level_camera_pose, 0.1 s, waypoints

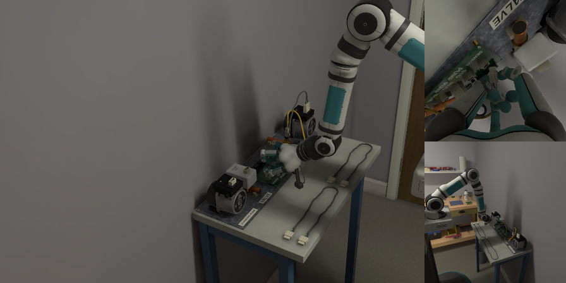R 110 948 1357, -71 59 39, -44 -80 41, 39, tips 0 28 100, 13 1 143, 16 22 108, -16 22 108, -14 -7 144. Base. Camera 1010, -5 52 85, 100 9 0
R528737589429559539456420541039t500500500i500500500m500500500r500500500l500500500 B500500500

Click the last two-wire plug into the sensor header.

R527737589430558541453419536039i487498493m500500501r500500501l513505492
